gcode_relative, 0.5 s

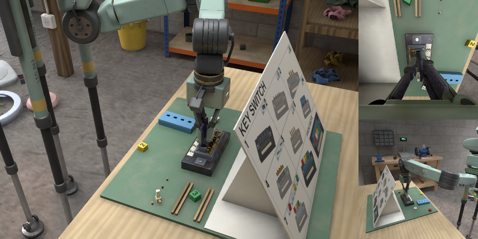R 700 -230 85, 0 0 -100, -100 1 0, 5. Base. Camera 916 -904 642, -31 74 -59, 92 39 -1

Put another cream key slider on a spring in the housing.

G91 G1 X0.0 Y0.0 Z-1.2 A0.0 B0.0 C0.0 S19.7
